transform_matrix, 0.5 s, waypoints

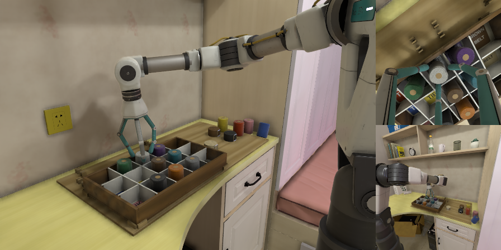R 587 -264 80, -7 -7 -99, -100 -4 7, 56, tips 0 -34 199, 30 17 200, -30 17 200. Base. Camera 199 515 494, 26 -91 -34, -96 -28 0
matrix: 0.041 -0.997 -0.072 0.587 -0.997 -0.036 -0.074 -0.264 0.071 0.075 -0.995 0.080; gripper: 0.056; thumb: 0.000 -0.034 0.199; index: 0.030 0.017 0.200; middle: -0.030 0.017 0.200
base: 0.000 0.000 0.000

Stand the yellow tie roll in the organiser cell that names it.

matrix: 0.043 -0.997 -0.071 0.575 -0.997 -0.038 -0.073 -0.291 0.070 0.074 -0.995 0.113; gripper: 0.060; thumb: 0.000 -0.036 0.199; index: 0.032 0.018 0.200; middle: -0.032 0.018 0.200
